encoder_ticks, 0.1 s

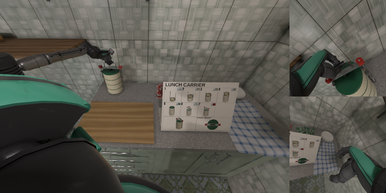R joints 134 43 -123 93 -86 62 -131, 560 -196 1333, 0 0 -100, 100 -2 0, 70, tips 15 4 124, 24 89 125, 6 89 125, -10 40 66, -21 39 59. L joints 81 94 -88 82 57 -33 43, 477 694 1180, 28 18 -94, -77 -54 -33, 0, tips 16 -43 123, 23 -53 124, 8 -49 124, -10 -43 56, -22 -42 51. Torso joints 443. Base. Head 38 42. Camera 68 53 1510, 58 46 -67, 61 -79 0
3576,2540,650,3106,1065,2758,552,70,15,4,124,24,89,125,6,89,125,-10,40,66,-21,39,59,2968,3115,1047,2975,2702,1669,2534,0,16,-43,123,23,-53,124,8,-49,124,-10,-43,56,-22,-42,51,443,0,0,2048,2479,2526

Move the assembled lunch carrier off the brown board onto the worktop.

3577,2544,649,3109,1065,2757,551,70,15,4,124,24,89,125,6,89,125,-10,40,66,-21,39,59,2965,3090,1059,2895,2775,1691,2443,0,18,-67,111,20,-41,119,5,-40,118,-10,-43,56,-21,-41,51,444,0,0,2048,2479,2526
